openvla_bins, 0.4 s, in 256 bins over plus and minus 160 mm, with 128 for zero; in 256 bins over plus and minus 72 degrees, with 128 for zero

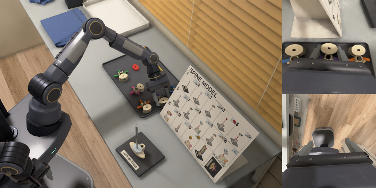R -336 314 968, 0 65 76, -53 65 -55, 110. L 112 38 1518, 30 94 19, -89 34 -29, 53. Base. Camera 1981, -1 -65 -76

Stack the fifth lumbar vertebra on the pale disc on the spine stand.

128 128 128 128 128 128 255 128 125 124 128 128 128 110 128 128 128
